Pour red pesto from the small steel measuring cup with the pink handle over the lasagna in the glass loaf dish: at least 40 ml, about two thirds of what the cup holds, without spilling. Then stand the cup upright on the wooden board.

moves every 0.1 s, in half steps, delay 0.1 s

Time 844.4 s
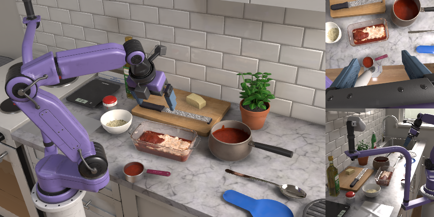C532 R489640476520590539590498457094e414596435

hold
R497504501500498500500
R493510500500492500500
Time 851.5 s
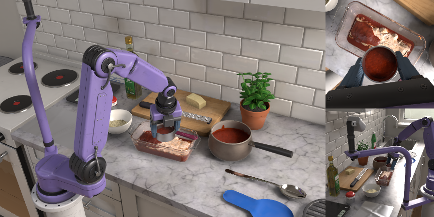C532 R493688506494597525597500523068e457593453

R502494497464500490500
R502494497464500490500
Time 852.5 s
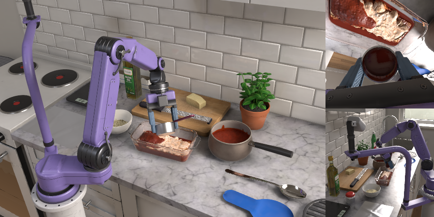C532 R493685505510590457598500522068e460597479

R497492505465500493500e507528555
R499490506463500492500
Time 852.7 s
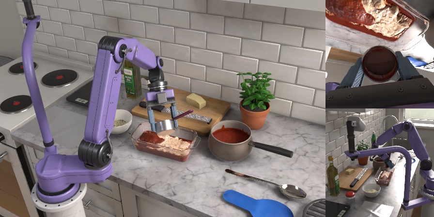C532 R493684506512583445598500522068e461599485

R500490504463500492500
R499492506465498493500
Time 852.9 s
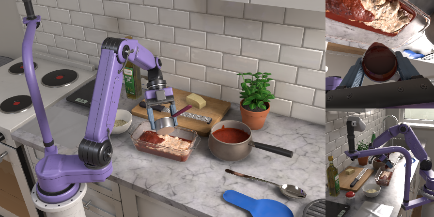C532 R493683507515574434598500522068e461603491

R499492506466500491500
R498492508464500490500
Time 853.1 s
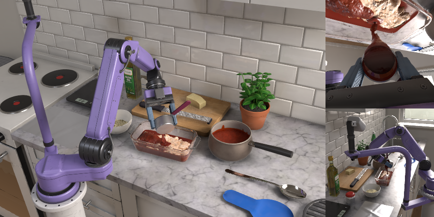C532 R493682507517564425597500522068e462606498

R498492508463500492500
R498492508465500493500
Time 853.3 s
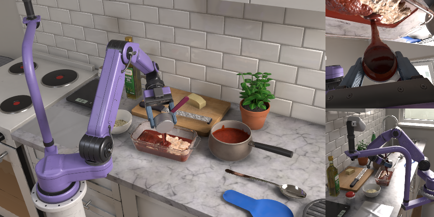C532 R493682508519552417597500522068e462610504

R499494509466500491500
R498496511466500491500
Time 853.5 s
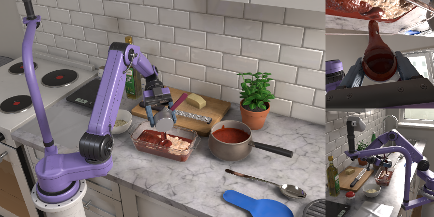C532 R492681509520540410598500522068e463614510

R497496510465500493500
R498496508469500493500
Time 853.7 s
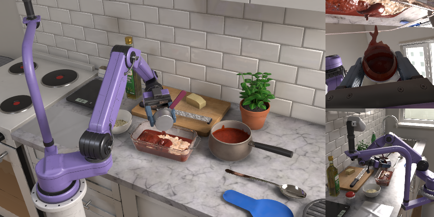C532 R492680510521527406598500522068e463619515

R499496506474500494500e501526538
R500498507478500494500e500514542
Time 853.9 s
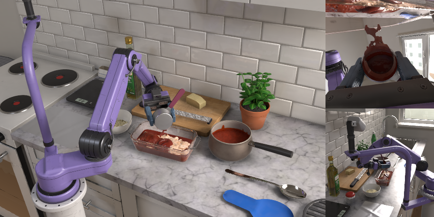C532 R492680511522515404598500522068e463623520

R499498506483498497500e497508540
R498498503489498498500e497504528
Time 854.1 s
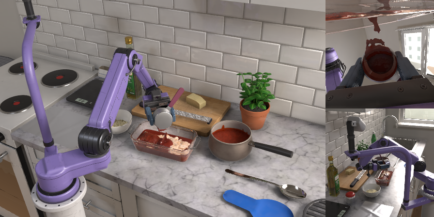C532 R492680512522507403598500522068e463625524

R497500501494500499500e499502518
R500500500496500500500
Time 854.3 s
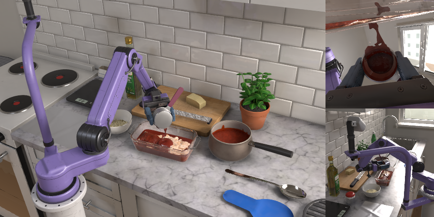C532 R492680512523503403597500523068e463625528

R500500500
hold
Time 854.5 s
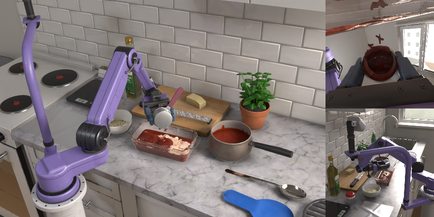C532 R492680512523502403597500523068e463626529

hold
hold
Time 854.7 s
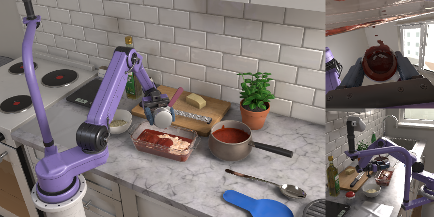C532 R492680512523502403597500523068e463626529

hold
hold
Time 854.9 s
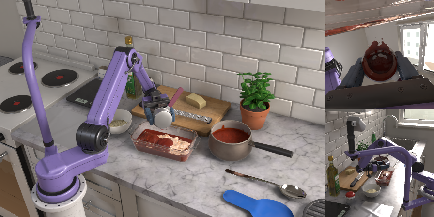C532 R492680512523502403597500523068e463626529

hold
hold
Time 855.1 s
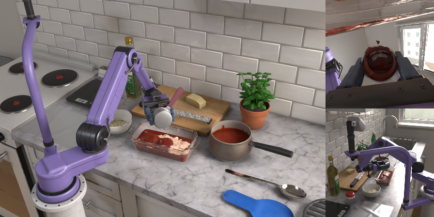C532 R492680512523502403597500523068e463626529

hold
hold
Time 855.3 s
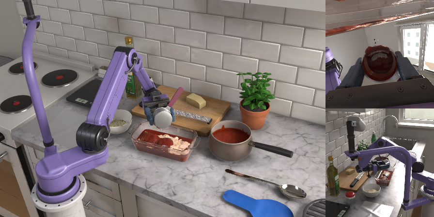C532 R492680512523502403597500523068e463626529

hold
hold
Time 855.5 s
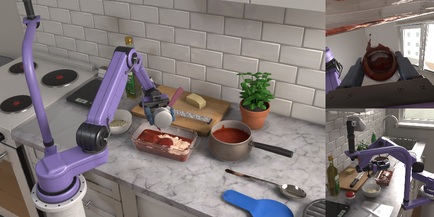C532 R492680512523502403597500523068e463626529

hold
hold
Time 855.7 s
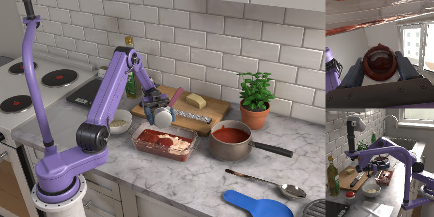C532 R492680512523502403597500523068e463626529

hold
hold
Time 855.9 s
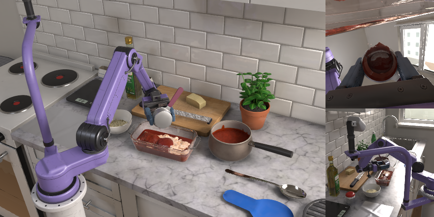C532 R492680512523502403597500523068e463626529

hold
hold
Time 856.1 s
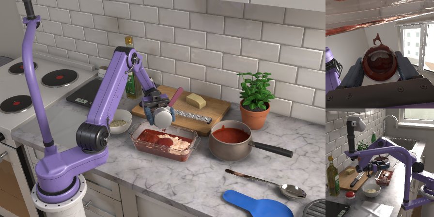C532 R492680512523502403597500523068e463626529

hold
hold
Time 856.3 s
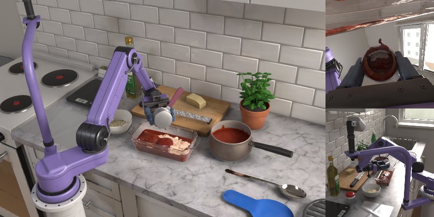C532 R492680512523502403597500523068e463626529

hold
hold
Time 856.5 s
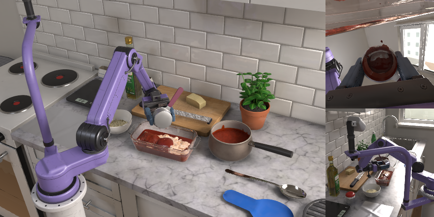C532 R492680512523502403597500523068e463626529

hold
hold
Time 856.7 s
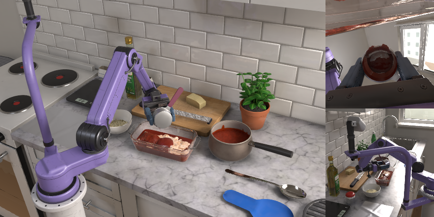C532 R492680512523502403597500523068e463626529

hold
hold
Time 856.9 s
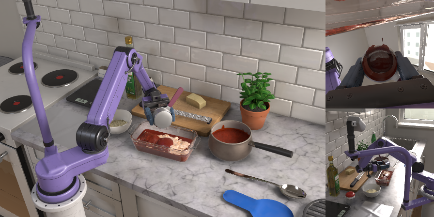C532 R492680512523502403597500523068e463626529

hold
hold
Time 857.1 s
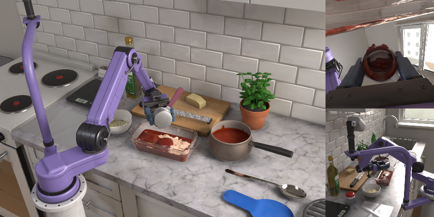C532 R492680512523502403597500523068e463626529

hold
hold
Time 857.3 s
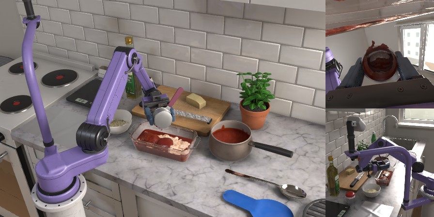C532 R492680512523502403597500523068e463626529

hold
hold
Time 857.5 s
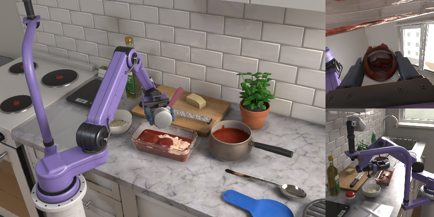C532 R492680512523502403597500523068e463626529

hold
hold
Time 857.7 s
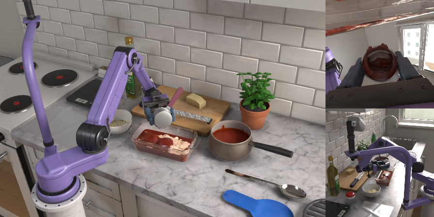C532 R492680512523502403597500523068e463626529

hold
hold
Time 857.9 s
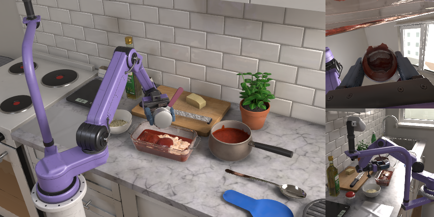C532 R492680512523502403597500523068e463626529

hold
R501500498509502501500
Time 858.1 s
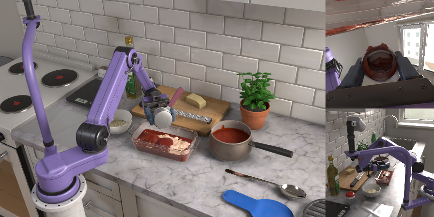C532 R492680512523502403597500523068e463626529

R503502495517502503500
R503502490529500506500
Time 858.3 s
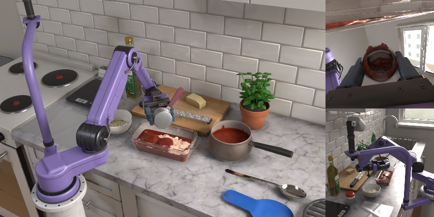C532 R492680512522507403598500522068e463625528

R503504488542500508500
R504506486551500512500
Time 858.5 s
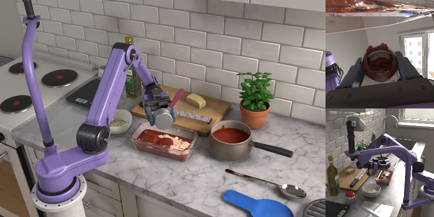C532 R492680510522520404598499522068e462621525

R504508486553500513500
R503510488553500513500
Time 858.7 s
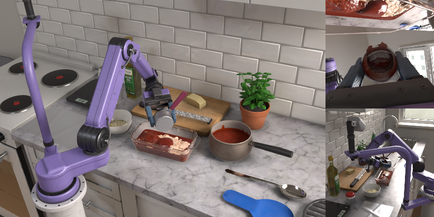C532 R493681509521540410598500522068e461613518

R503510488554500511500
R503512490556500512500
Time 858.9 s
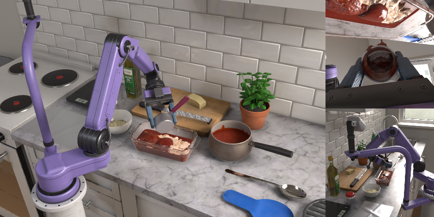C532 R493682508518558421598500522068e461606509

R502514492555500514500
R502514492553500513500
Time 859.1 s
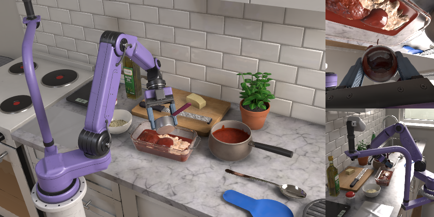C532 R493684506514578439598500522068e459599495

R502512497554500511500
R501508510554502511500
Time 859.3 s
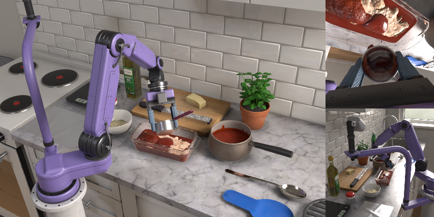C532 R493685506511587451598500522068e459597490

R500506531554504511500
R499506567551508512500
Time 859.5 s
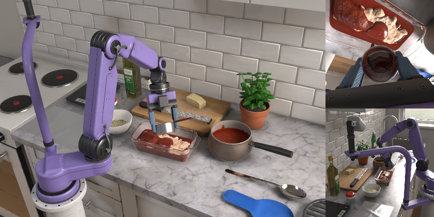C532 R493686508507595471598500521068e457594481

R499506599548512510500
R500506614541512506500
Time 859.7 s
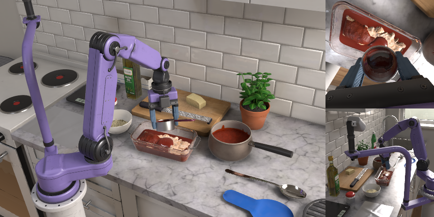C532 R493687517502599489598500517068e457593477

R499506618535512504500
R498506617528512503500
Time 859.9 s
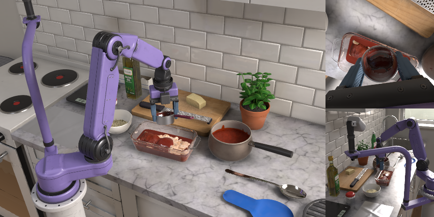C532 R493687529500600504599500513068e459594480

R498508617527512502500
R498508617525512501500
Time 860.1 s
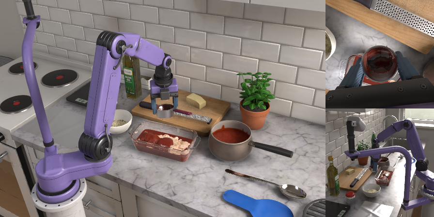C532 R493688542499599515600500508068e460596485

R498510617523514500500
R499512616521514501500
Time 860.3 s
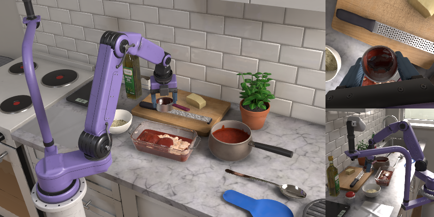C532 R493689555500597524600499503068e461598491

R497514615519512500500
R497516615517512499500e509540563
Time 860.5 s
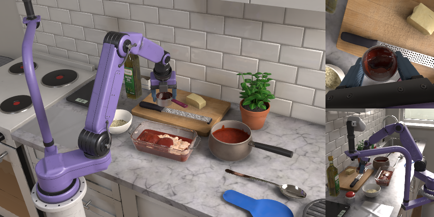C532 R493690568501595531600500498068e462601498

R499518611514512499500
R498524606509510501500
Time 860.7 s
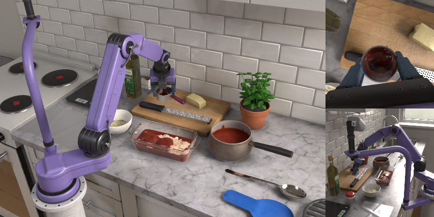C532 R493692580503593537600500493068e463605505

R495530597503510499500
R497536575500508500500
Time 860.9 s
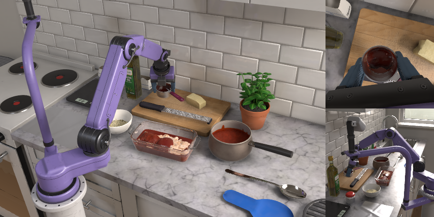C532 R493696594504592539599500489068e464613517

R498540550500506500500
R500538528
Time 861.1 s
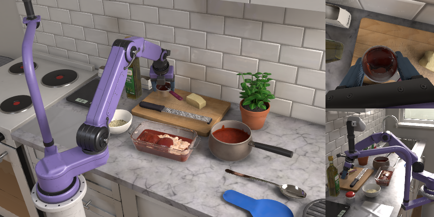C532 R493699599505592539599500487068e464616521

R499534513
R500524504
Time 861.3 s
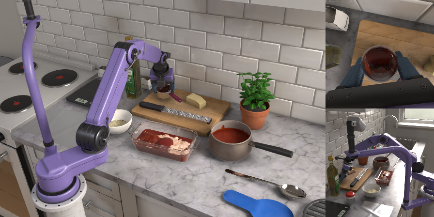C532 R493703601505592539599500486068e464620524

R500516500
R500508500
